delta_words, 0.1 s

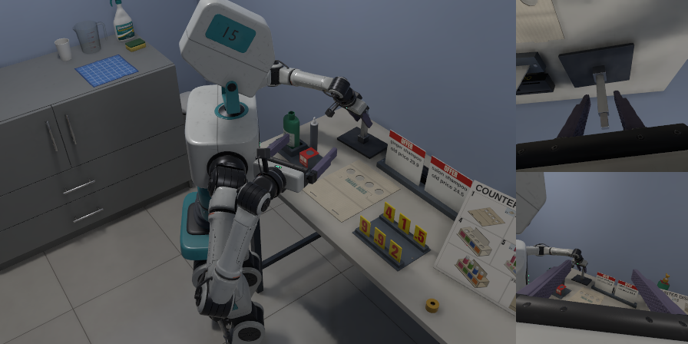R 97 843 1140, 54 7 84, 84 -4 -54, 128. L 363 1207 1788, 45 82 37, -63 0 77, 50. Base. Camera 1323, -3 63 78, 100 4 0

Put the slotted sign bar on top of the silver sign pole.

L left 1 up 3 B500500500
